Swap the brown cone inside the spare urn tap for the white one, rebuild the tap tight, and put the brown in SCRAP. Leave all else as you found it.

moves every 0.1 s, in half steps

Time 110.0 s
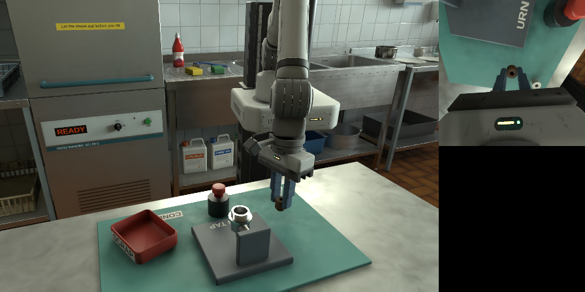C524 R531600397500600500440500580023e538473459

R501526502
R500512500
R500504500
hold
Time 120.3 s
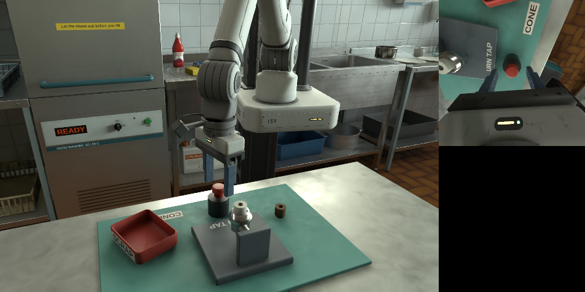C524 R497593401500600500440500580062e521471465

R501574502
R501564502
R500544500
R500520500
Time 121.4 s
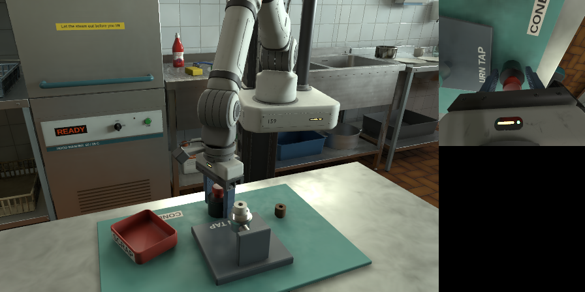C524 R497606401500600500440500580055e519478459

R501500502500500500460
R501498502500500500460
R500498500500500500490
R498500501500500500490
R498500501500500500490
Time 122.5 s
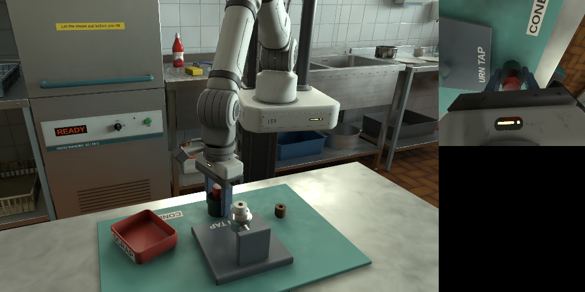C524 R497604401500600500440500580046e519477460

R507420480
R515406461
R523408438
R529422422
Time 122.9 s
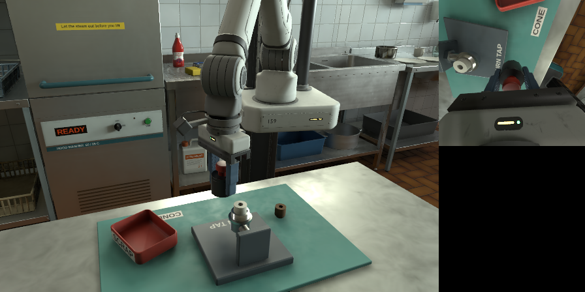C524 R500586393500600500440500580046e524472464

R532444411
R534462408
R528484426
R518500452
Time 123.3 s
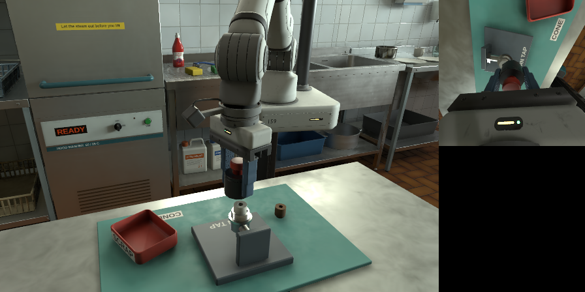C524 R506577375500600501440499580046e527479457

R508504477
hold
hold
hold
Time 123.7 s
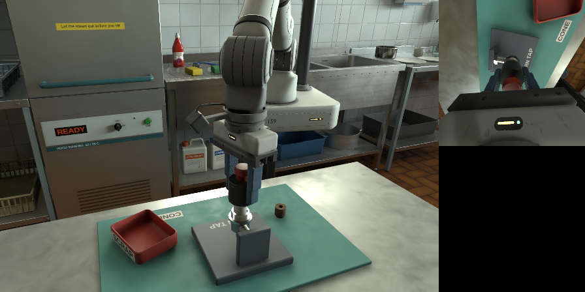C524 R507578372500600500440500580046e528481455

hold
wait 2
R500510500
R498520501
R498528501
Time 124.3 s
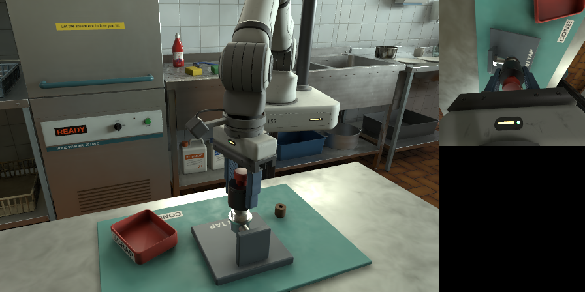C524 R507580372500600500440500580046e528482454

R501526502
R501524502
R500520500
R500512500
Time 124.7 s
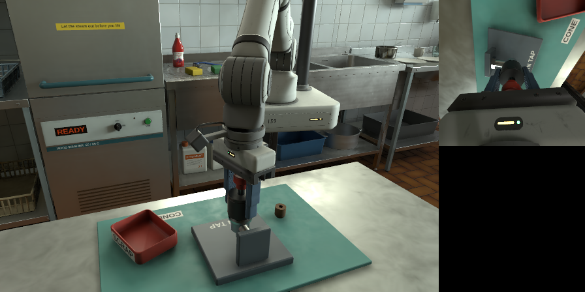C524 R507586372500600500440500580046e527484453

R500504500
hold
hold
R500502500500544500500
R500504500500590500500
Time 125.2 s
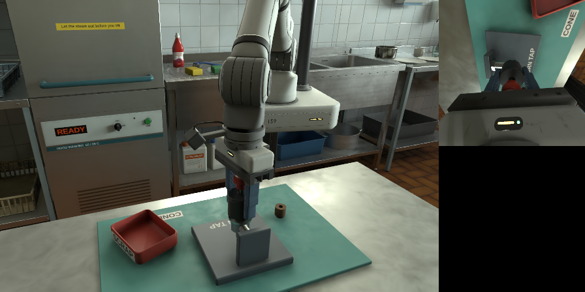C524 R507586372500600500457500590046e527484453

R500504500500610500500
R500504500500612500500
R498504501501612502500
R498504501501614502500
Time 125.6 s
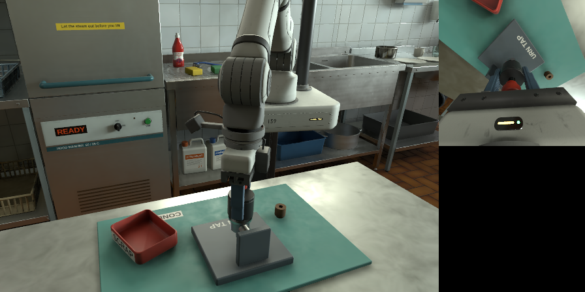C524 R507586372500600500535500594046e527484453

R498504501501614502500
R498504501501612502500
R498504501502612501500
R498504501502612501500
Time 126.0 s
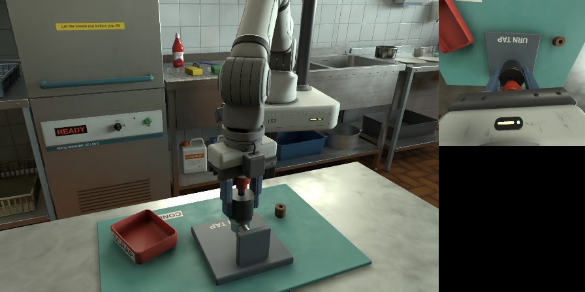C524 R507586372500600499592500539046e527484453

R498504501502612501500
R498504501502612501500
R498504501502614501500
R498504501502614499500
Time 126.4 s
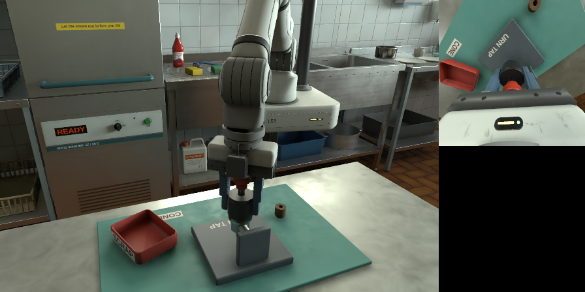C524 R507586372500600499592500461046e527484453

R501504502502612499500
R501504502502612499500
R501502502502612499500
R501502502502612499500
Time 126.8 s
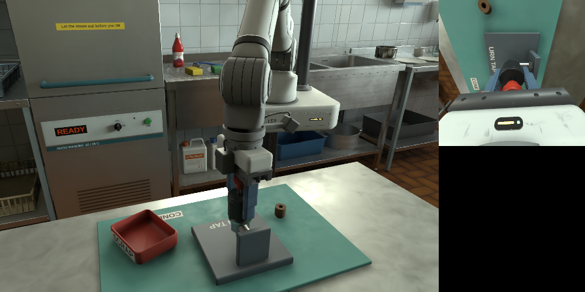C524 R507586372500600499536499407046e527484453

R501502502502612499500
R501502502502612499500
R501502502502612499500
R501502502502612499500
